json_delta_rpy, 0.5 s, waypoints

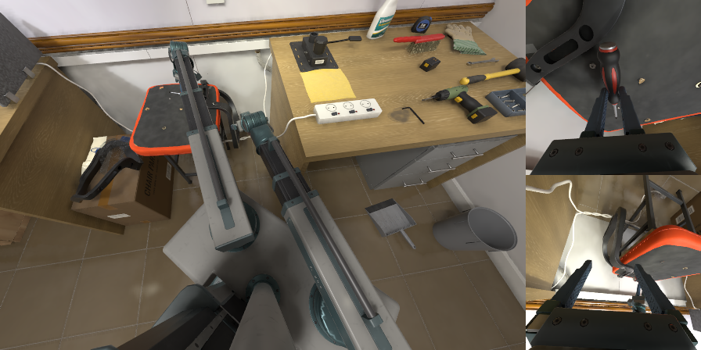R 414 447 684, 36 61 -71, -86 51 -1, 80. L 433 869 624, -11 27 -96, -92 -39 0, 20. Camera 12 40 1295, 36 27 -89, 59 -81 0

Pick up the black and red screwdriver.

{"right": {"position": {"x": 9.2, "y": 21.1, "z": -4.1}, "rotation": {"roll": -1.8, "pitch": 0.2, "yaw": 3.6}, "grip": 0.82}, "left": {"position": {"x": 5.2, "y": -3.7, "z": 8.9}, "rotation": {"roll": 7.0, "pitch": -11.1, "yaw": -0.1}, "grip": 0.00}}
